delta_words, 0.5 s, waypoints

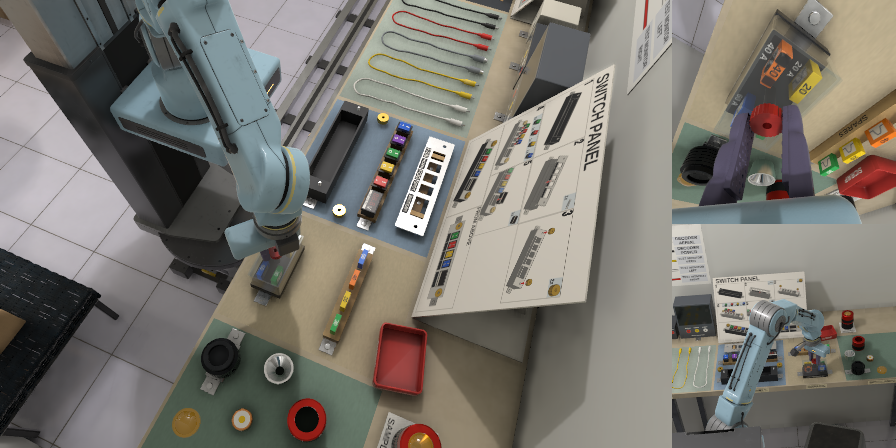R -60 640 306, 0 100 -1, 91 0 42, 24. Camera 715, 4 88 48, 100 -4 0

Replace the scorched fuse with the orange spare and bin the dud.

R left 12 up 1 away 7 ccw 64 tipleft 1 close 6
